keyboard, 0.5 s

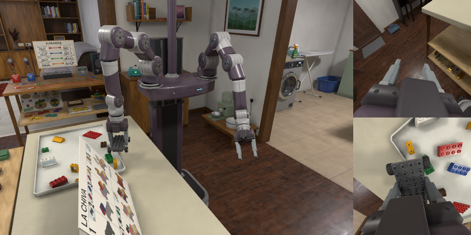R -281 570 967, 0 100 0, -100 0 -7, 63. L 338 591 887, 0 59 -81, -90 36 26, 60. Base. Camera 662, 0 41 91, 100 -1 0

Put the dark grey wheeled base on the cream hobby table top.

R> d125 f19 s1 q20 x10 L> a219 f31 w2 k13 e28 j19
